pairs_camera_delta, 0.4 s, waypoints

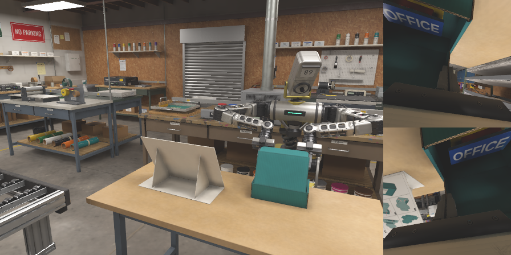R 345 162 1354, -34 77 -54, 89 8 -44, 2. L 549 184 1263, -30 77 -56, 93 10 -35, 2. Base. Camera 638, 0 -97 -23

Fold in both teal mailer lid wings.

R: position x=+5 y=+12 z=+14 rotation rx=-6.7 ry=-0.5 rz=+2.8 grip=-2 | L: position x=+5 y=+12 z=+15 rotation rx=-6.8 ry=-0.9 rz=+3.4 grip=-2 | base forward=+0 left=+0 turn_left=+0.0
